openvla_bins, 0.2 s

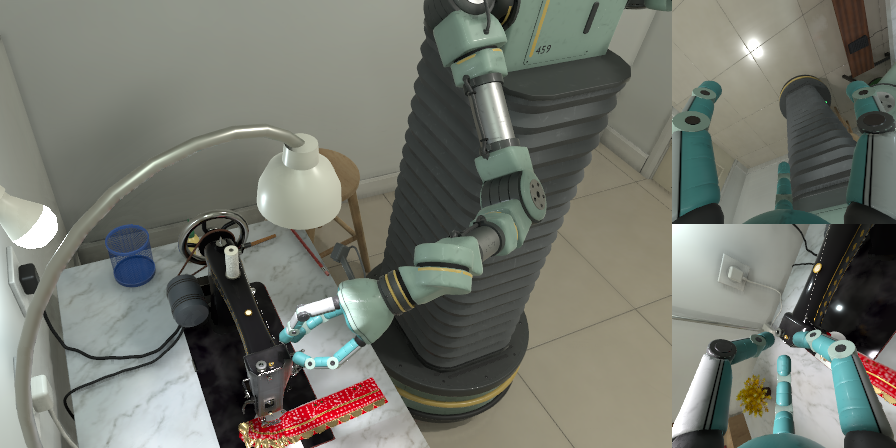R -57 172 860, -86 46 20, 46 58 67, 26, tips 0 -21 146, 18 10 147, -18 11 147. L 569 -100 861, -7 73 68, -91 23 -34, 142, tips 0 82 147, 71 -41 147, -71 -41 147. Camera 923, 7 -73 -68

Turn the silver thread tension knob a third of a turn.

136 127 132 142 105 138 46 128 128 128 128 128 128 128 128 128 128 128 128 128 128 128 255 128 128 128 128 128 128 128 128 128
